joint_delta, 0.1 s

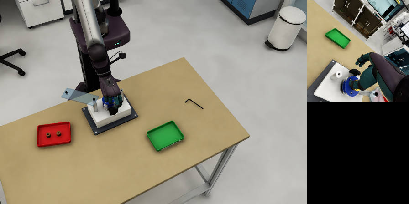R joints 40 22 29 110 3 16 -22, 546 -77 144, -1 0 -100, 100 7 -1, 55, tips 18 9 125, 24 79 125, 6 80 126, -10 40 66, -21 39 60. Torso joints 671. Base. Camera 1347 -325 1255, -52 29 -80, 43 90 5

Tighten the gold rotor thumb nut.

R508523499468495512487491t497509499i500501500m500500500r500500500l500500500 B500500500
